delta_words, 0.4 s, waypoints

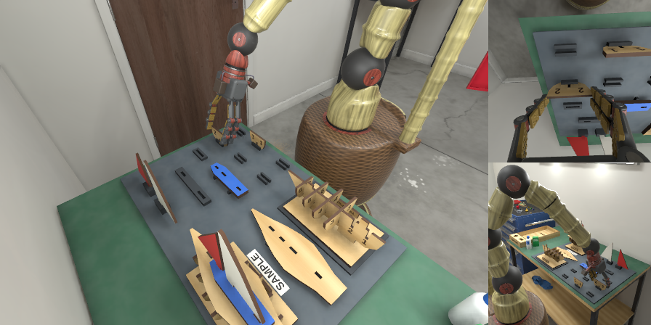R -101 503 675, -32 92 -25, 61 0 -79, 90. Base. Camera 1361, -2 69 73, 100 4 0

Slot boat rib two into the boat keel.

R right 13 up 64 near 14 ccw 1 close 10 B500499500
